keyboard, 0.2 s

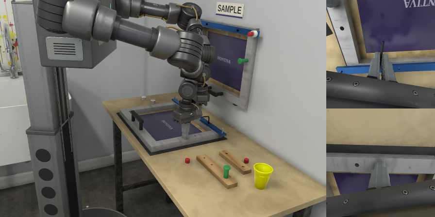R 109 565 1101, 0 100 0, -77 0 -64, 0. L 173 531 1225, 1 100 -1, -14 1 99, 6. Base. Camera 602, 1 37 93, 100 -3 0

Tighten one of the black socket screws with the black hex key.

L> w6 e6 x6
